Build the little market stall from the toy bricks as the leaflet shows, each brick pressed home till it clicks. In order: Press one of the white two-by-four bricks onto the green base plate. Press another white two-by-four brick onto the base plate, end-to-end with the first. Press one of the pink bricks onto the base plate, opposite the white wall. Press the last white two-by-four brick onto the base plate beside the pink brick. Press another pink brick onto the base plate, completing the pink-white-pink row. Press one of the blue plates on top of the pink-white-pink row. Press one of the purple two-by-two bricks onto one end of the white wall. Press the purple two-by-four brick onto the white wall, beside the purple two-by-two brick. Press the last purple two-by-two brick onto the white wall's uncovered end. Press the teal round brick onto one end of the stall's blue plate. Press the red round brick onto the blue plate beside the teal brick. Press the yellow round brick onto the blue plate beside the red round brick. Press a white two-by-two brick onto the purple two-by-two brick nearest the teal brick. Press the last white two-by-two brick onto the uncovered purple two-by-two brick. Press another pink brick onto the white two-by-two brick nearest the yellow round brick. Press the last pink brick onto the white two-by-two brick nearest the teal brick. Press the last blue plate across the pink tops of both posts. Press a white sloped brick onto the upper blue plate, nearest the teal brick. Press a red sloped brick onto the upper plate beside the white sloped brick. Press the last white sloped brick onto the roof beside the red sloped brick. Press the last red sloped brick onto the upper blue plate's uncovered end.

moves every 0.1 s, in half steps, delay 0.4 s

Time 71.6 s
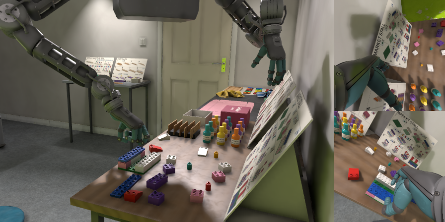C513 R472582475500600504591502459025t516519606i517574608m506544573r490540565e377479482 L587520501484588544470453583096t515512623i521394624m504394625r487393622e610481587

Rt498473512i506524510m500555544
Rt500479504i506516502m501553527
Rt498489499m501536508
Rt499496499m501517500
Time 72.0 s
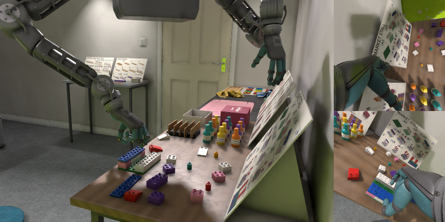C513 R472582475500600504591502459036t518514615i517584619m505543589r490540566e377479482 L587520501484588544470453583096t515512623i521394624m504394625r487393622e610481587

Ri501500500
hold
Rt500510501i500495501m500494499
Rt500511501i500488501m500488500
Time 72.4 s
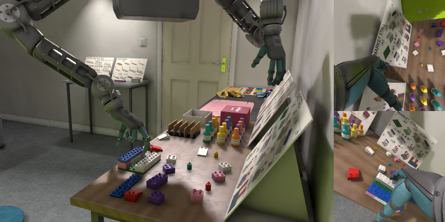C513 R472582475500600504591502459096t517490623i523606624m506598626r490540566e377479482 L587520501484588544470453583096t515512623i521394624m504394625r487393622e610481587

R499500498499500498500t500514501i500488501m500488500
R499500496t500512500m500488500
R499500496497500500500t500513500i500492499m500488500
Rt500513500i500491499m500488500
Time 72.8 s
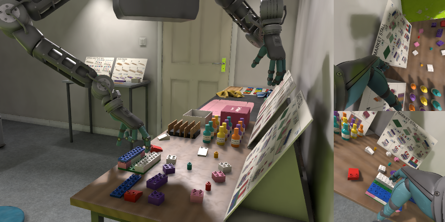C513 R472582475500600504591502459093t515494624i523601626m506602625r490540566e377479482 L587520501484588544470453583096t515512623i521394624m504394625r487393622e610481587

R500500500t500512500i500490500m500488500
R499500498498500501500t500510500i500488500m500488500
R498500497497498500500t500509500i500488500m500488500
Rt500509500i500488500m500488500
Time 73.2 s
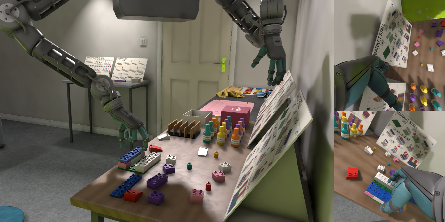C513 R472582474500600503591501459063t515509624i523588626m506586625r490540566e377479482 L587520501484588544470453583096t515512623i521394624m504394625r487393622e610481587

R499500498t500509500i500488500m500488500
R500500497498500501500t500510500i500488500m500488500
Rt500510500i500489500m500495500
Rt500504500i500494500m500496500
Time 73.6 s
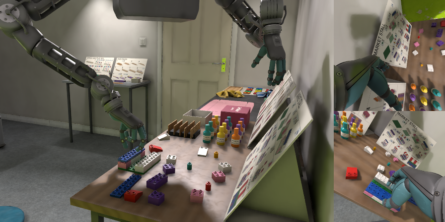C513 R471582474500600501592500460035t515522625i523573625m506571625r490540566e377479482 L587520501484588544470453583096t515512623i521394624m504394625r487393622e610481587

Rt500504500i500496500
R500498500t500506498i500496499m500495499
R500500500t500501500i500499500m500499500
R499508498t500501500
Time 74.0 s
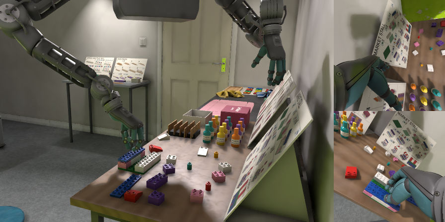C513 R471582473500600500592500460011t515534625i524559626m506559626r490540566e377479482 L587520501484588544470453583096t515512623i521394624m504394625r487393622e610481587

R500516500i500501500
R501516502
R498514501499500498500
R496516501m500501500
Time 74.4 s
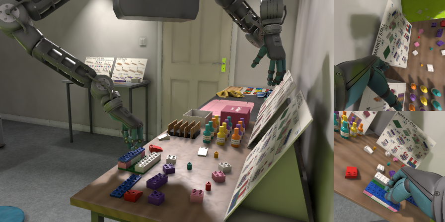C513 R471582473500600500592500460004t515537624i524556625m506556625r490540566e377479482 L587520501484588544470453583096t515512623i521394624m504394625r487393622e610481587

R495522504
R495526504t500499500
R494532505i501502501m500502501
R492538506
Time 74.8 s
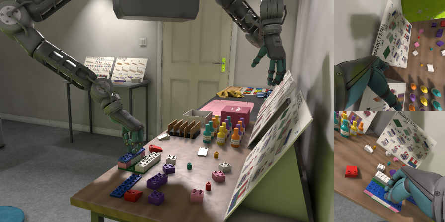C513 R472584473501600500592499460004t515537624i523556625m506556625r490540566e377480483 L587520501484588544470453583096t515512623i521394624m504394625r487393622e610481587

R491542507i501503501
R491540507500502500500
R491538507499500496500t501502500i500501501m500500501
R489538506498500494500t501507498i500498499m500497499r500500498
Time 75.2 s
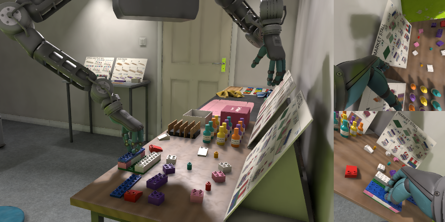C513 R472584473501600500592499460004t515536624i523555625m506556625r490540566e378481484 L587520501484588544470453583096t515512623i521394624m504394625r487393622e610481587

R489536506499500496500t502511497i499496499m500495498r500500497e502514519
R494524502500500500500t502511497i499495498e504508499
R500510497502500506500t503510497r500500497
R501500494502500509500r500500497
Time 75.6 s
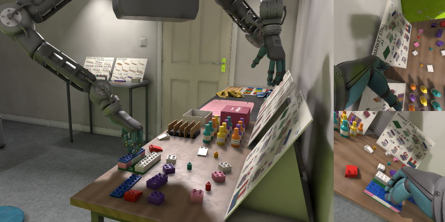C513 R472585473504600499592496460004t514537623i523555625m506556625r490540566e377481486 L587520501484588544470453583096t515512623i521394624m504394625r487393622e610481587

R503490495503500508500t502506498i500499500
R503478498t500494502i501505502m500504502r500500505
R500476497
R498486501
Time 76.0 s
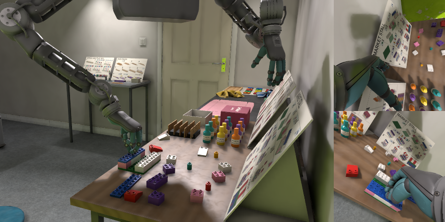C513 R471585474503600499591497460000t514542622i523552623m506552623r490540562e377481485 L587520501484588544470453583096t515512623i521394624m504394625r487393622e610482587

hold
hold
R500498500t501497500i500503500m500503500 L500500500
R500496500t500485500i500515500m500515500
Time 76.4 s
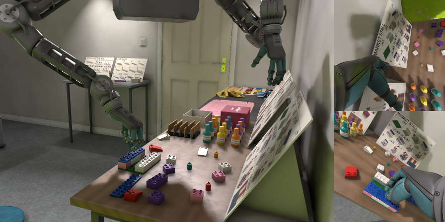C513 R471582473500600500591500460002t515539623i523555625m506556625r490540565e377479482 L587520501484588544470453583096t515512623i521394624m504394625r487393622e610481587

R500492500t500474500i500523500m500524500
R502486499500498500500i500522500m500522500
R515476493500490500500t500487500
R529468485500480500500
R553476474500464500500m500501500
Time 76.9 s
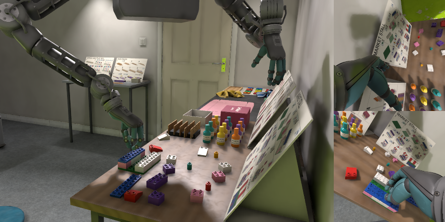C513 R471581473500600500591500460013t515533624i524561625m506561625r490540566e376478482 L587520501484588544470453583096t515512623i521394624m504394625r487393622e610481587

R571488464500452500500e559500423
R582496458500446500500e577502417
R581498464500446500500e588492411
R571502467500450500500e597476406
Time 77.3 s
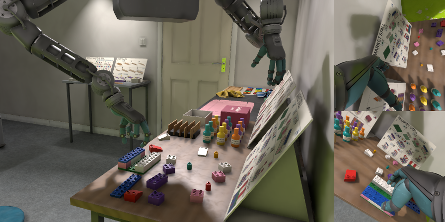C513 R473577472500600500593500464056t515511624i524582625m506583625r490540566e377476478 L587520501484588544470453583096t515512623i521394624m504394625r487393622e610481587

R559506471500458500500
R549510474501464502500
R543516477500470503500e589474448
R532532480498478501500e562508482
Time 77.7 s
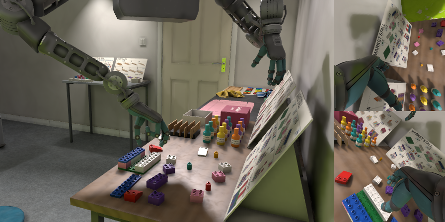C513 R490575464500600500600500501057t515511624i524583625m506583625r490540566e391475461 L587520501484588544470453583096t515512623i521394624m504394625r487393622e610481587

R518548494500488500500
R507544499502494499500
R503530500
R500518500
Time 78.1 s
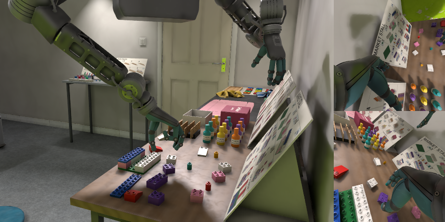C513 R501577458500600499596500528057t515511624i524583625m506583625r490540566e411468446 L587520501484588544470453583096t515512623i521394624m504394625r487393622e610481587

R498512501
hold
hold
hold
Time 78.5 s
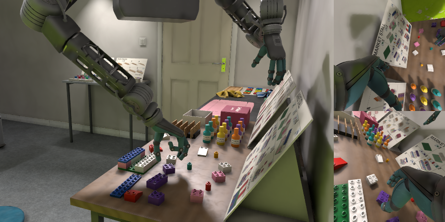C513 R503584457500600500594500534057t515511624i524583625m506583625r490540566e417474447 L587520501484588544470453583096t515512623i521394624m504394625r487393622e610481587

hold
hold
R501514494t500508500i500493500m500493500
R500528490t500513500i500488500m500488500
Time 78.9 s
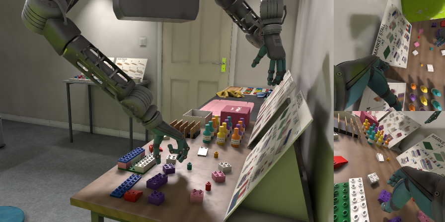C513 R503586457500600500594500534057t515511624i524583625m506583625r490540566e417476448 L587520501484588544470453583096t515512623i521394624m504394625r487393622e610481587

R499530493t500512500i500488500m500488500
R499520498t500510500i500488500m500488500
R499510498t500509500i500490500m500490500
Rt500505500i500495500m500495500
Rt501511497i499496498m500496497r500500499
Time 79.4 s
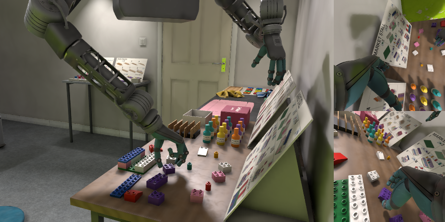C513 R503590456500600500594500534040t515520624i524574625m506574625r490540566e417478450 L587520501484588544470453583096t515512623i521394624m504394625r487393622e610481587

Rt502524492i498490496m499490495r500500497
R498496501t504534486i498484494m499485493
R498484501500502500500r500500497
R496464501500506500500t504533487i498481494m500482493r500500497e495460474
R489450499498510501500t503532487e488446469
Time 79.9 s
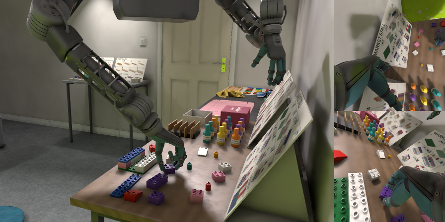C513 R503591456500600500594500534028t515524625i524567626m506567626r490540566e418480451 L587520501484588544470453583096t515512623i521394624m504394625r487393622e610481587

R479456499501520502500m499482493r500500497e469460486
R471474502503530500500e439496520
R464484506502536499500t504533487i497483495r500501497e416528551
R456490502500544500500
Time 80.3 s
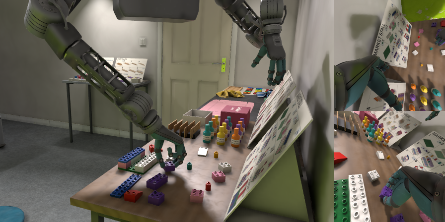C513 R502588456500600500595500532026t515527624i524567625m506567625r490540562e417477449 L587520501484588544470453583096t515512623i521394624m504394625r487393622e610482587

R448496495498552501500
R445500495498554501500i498482494r500501498
R448502495499550498500
R456502496499542498500
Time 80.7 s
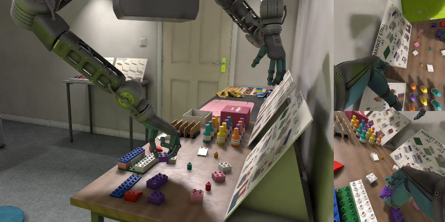C513 R497581456500600501599500514026t515526624i524567625m506567625r490541559e406474451 L587520501484588544470453583096t515512623i521394624m504394625r487393622e610481587

R468502498500532500500
R480502500500522500500
R487502500497514500500
R492504499498508501500
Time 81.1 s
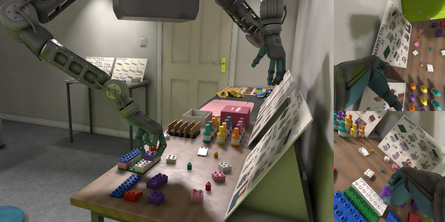C513 R486581456499600500597501478026t515526624i523567625m506566625r490542556e389482470 L587520501484588544470453583096t515512623i521394624m504394625r487393622e610481587

R497506500
hold
hold
R498500501
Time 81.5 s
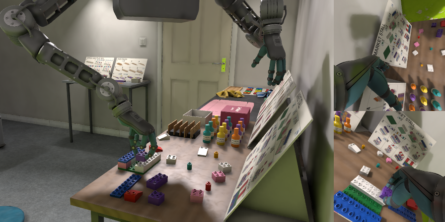C513 R481581456500600500592500461026t515526624i523567625m506566625r490542556e384484478 L587520501484588544470453583096t515512623i521394624m504394625r487393622e610481587

hold
hold
hold
R499506498500500497500
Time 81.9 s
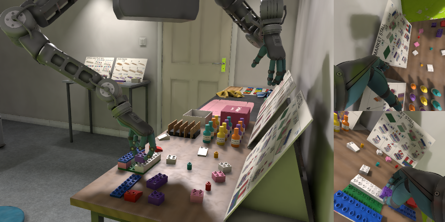C513 R481582456499600500591501459026t515526624i523567625m506566625r490542556e384485479 L587520501484588544470453583096t515512623i521394624m504394625r487393622e610481587

R499510498501498494500
R499512498
R502510499
R502508499
R501504502
hold
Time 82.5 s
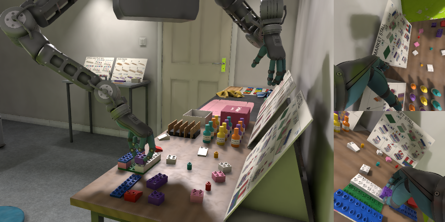C513 R481583456501600500592499460026t515526624i523567625m506566625r490542556e384485479 L587520501484588544470453583096t515512623i521394624m504394625r487393622e610481587

hold
R500502500
hold
hold
R498510501
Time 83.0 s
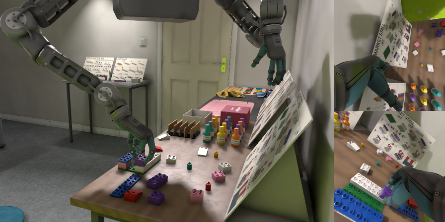C513 R481584455502600500592499460026t515526624i523567625m506566625r490542556e385486479 L587520501484588544470453583096t515512623i521394624m504394625r487393622e610481587

R498516504
R497522505
R497526505
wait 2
R495512504
R497504502
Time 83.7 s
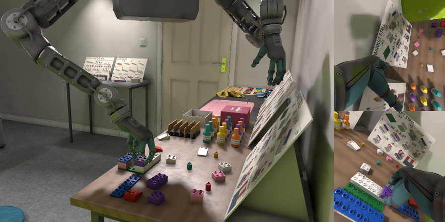C513 R481585455502600500592498460026t515526624i523566625m506566625r490542556e385486480 L587520501484588544470453583096t515512623i521394624m504394625r487393622e610481587

hold
R498504501500500500500
hold
hold
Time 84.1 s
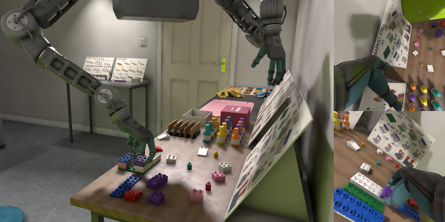C513 R481586455502600500592498460026t515525624i523566625m506566624r490542556e385486480 L587520501484588544470453583096t515512623i521394624m504394625r487393622e610481587

Rt502518495i499491498m500492497
R500500500t500499500i500499500m500499500
R500496500t500498500i500502500m500502500
R502490499t500496500i500504500m500504500
R505474493500502500500t500491500i500511500m500511500r500499502
R509460483500504500500t500486500i500515500m500516500r500499505
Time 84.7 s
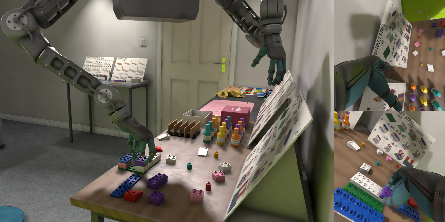C513 R481585455502600500592498460027t515525624i523566625m506566625r490542556e385486480 L587520501484588544470453583096t515512623i521394624m504394625r487393622e610481587

R526464459500512500500t500490500i500511500m500512500r500499507
R542476434500518503500t500496500r500499506
R554492420500522503500r500499505
R551506422501520502500
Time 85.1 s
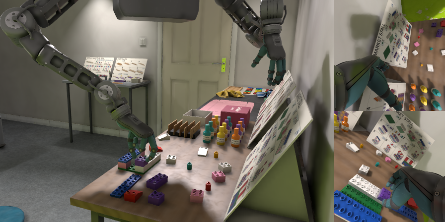C513 R482582455502600500591498460042t515517624i523574625m506574625r490541557e384485479 L587520501484588544470453583096t515512623i521394624m504394625r487393622e610481587

R535524444500516500500
R521536465
R509536488500504500500
R502526496
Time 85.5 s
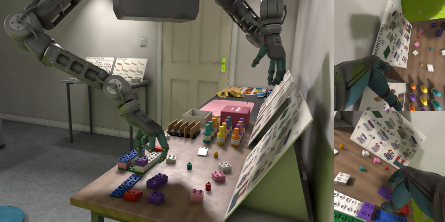C513 R490578441501600500586500448057t515511624i523582625m506583625r490540565e390488476 L587520501484588544470453583096t515512623i521394624m504394625r487393622e610481587

R499516498
R500510500
hold
hold
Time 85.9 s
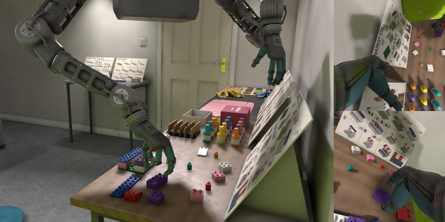C513 R494585435500600501582500443057t515511624i523582625m506583625r490540566e398493474 L587520501484588544470453583096t515512623i521394624m504394625r487393622e610481587

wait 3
R498516501498500501500t500512500i500488500m500488500
R498530504498498501500
R501532504t500512500i500488500m500488500
R500520500t500511500i500488500m500488500
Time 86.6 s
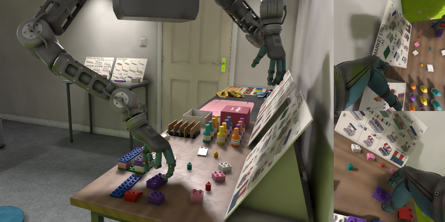C513 R494586435501600500582500443057t515511624i523582625m506583625r490540566e400494475 L587520501484588544470453583096t515512623i521394624m504394625r487393622e610481587

R499510498t500510500i500495500
Rt500499500i500498500m500499500
Rt501513496i499494498m500496498r500501499
Rt503526491i498487496m499490495r500500497
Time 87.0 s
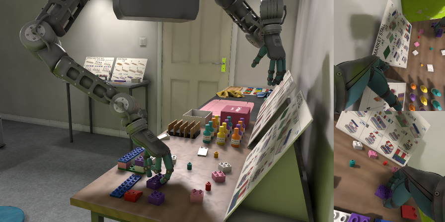C513 R494591435500600500583500444034t515522625i523570625m506571625r490540566e401495475 L587520501484588544470453583096t515512623i521394624m504394625r487393622e610481587

R498496501t504535486i498482494m499484493
R498484501r500500497
R500462500t504534486i498480493m499483493r500500497
R500444503
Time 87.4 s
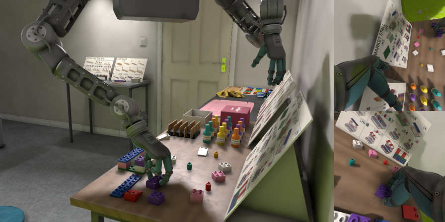C513 R494592435500600500583500444028t515524625i524567626m506567625r490540565e402496476 L587520501484588544470453583096t515512623i521394624m504394625r487393622e610481587

R495432522500496500500r500500497
R488434550500492500500
R480456582501488502500r500501497
R476484603501484502500
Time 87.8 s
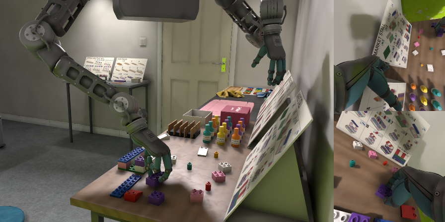C513 R494588436500600500583500444026t515526624i524566626m506567625r490540561e400495475 L587520501484588544470453583096t515512623i521394624m504394625r487393622e610481587

R474502609501484502500e461488531
R475508601500484500500r500501499
R481516573500488500500
R490528549500492500500
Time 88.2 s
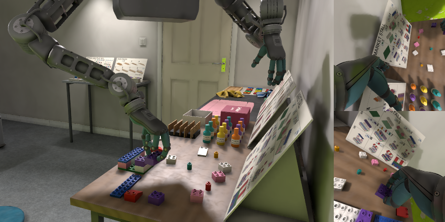C513 R492576444500600500586500448026t515526624i524566626m506567625r490540558e391490477 L587520501484588544470453583096t515512623i521394624m504394625r487393622e610481587

R496530524m500483493r500501499
R497526510
R498516501
R500510500
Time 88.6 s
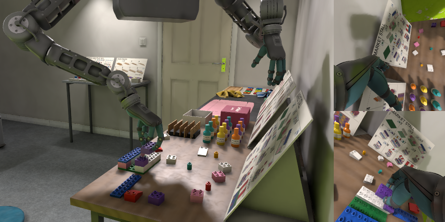C513 R487577464499600500591500458026t515526624i524566626m506567625r490542557e384488484 L587520501484588544470453583096t515512623i521394624m504394625r487393622e610481587

hold
hold
hold
hold
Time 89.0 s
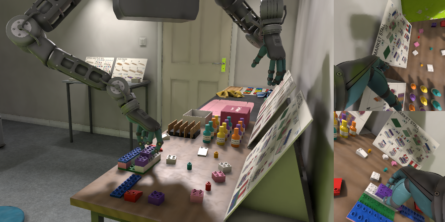C513 R486582468499600499591500459026t515526624i524566626m507567625r490543556e385490486 L587520501484588544470453583096t515512623i521394624m504394625r487393622e610481587

hold
R499502496502500499500
R497506492502502496500
R497508492
R498510497
hold
R502504499
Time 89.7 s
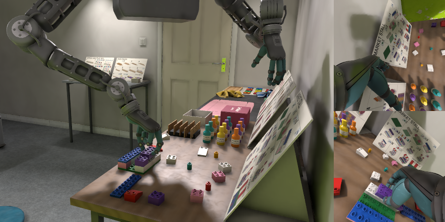C513 R486583468500600500591500459026t515526624i524566626m507567625r490543556e385490486 L587520501484588544470453583096t515512623i521394624m504394625r487393622e610481587

hold
hold
hold
R498510501
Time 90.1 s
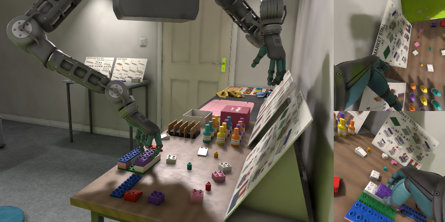C513 R486584467501600500591499458026t515526624i524566626m507567625r490543556e386490486 L587520501484588544470453583096t515512623i521394624m504394625r487393622e610481587

R498516504
R497522505
R497528505
R495532507
R493532508
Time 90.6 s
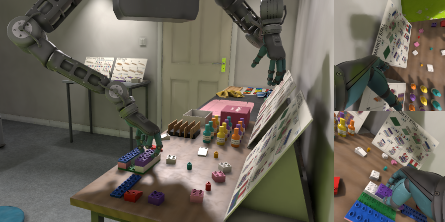C513 R486585466501600500591499458026t515526624i524566625m507566625r490543556e386491486 L587520501484588544470453583096t515512623i521394624m504394625r487393622e610481587

R492532509
R492524506
R495510504501500502500
R497498502
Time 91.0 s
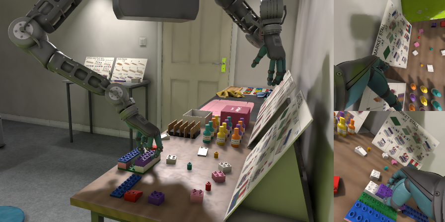C513 R486586466502600500591498458025t515525624i524565625m507565624r490543556e386491487 L587520501484588544470453583096t515512623i521394624m504394625r487393622e610481587

R498496501
hold
hold
hold
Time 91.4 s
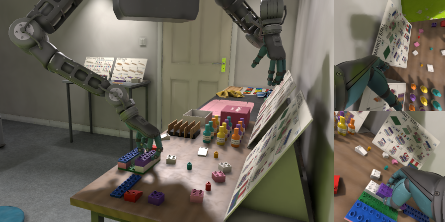C513 R486587467502600500591498458026t515525624i524565625m507565624r490543556e387492487 L587520501484588544470453583096t515512623i521394624m504394625r487393622e610481587

hold
R500498500t502519495i498491497m499492497
R500494500t501500500i500499500m500499500
R500490500t500498500i500502500m500502500
R500486497t500497500i500504500m500504500
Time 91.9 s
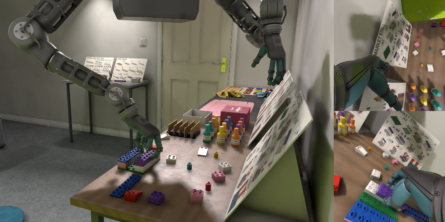C513 R486587467502600500591499458026t515525624i524565625m507565624r490543556e386492487 L587520501484588544470453583096t515512623i521394624m504394625r487393622e610481587

R501472489t500492499i500511500m500511500r500499502
R503458475t500486500i500517500m500516501r500499505
R508464443500502500500t500490500i500513500m500512501r500499506
R513480410r500499506
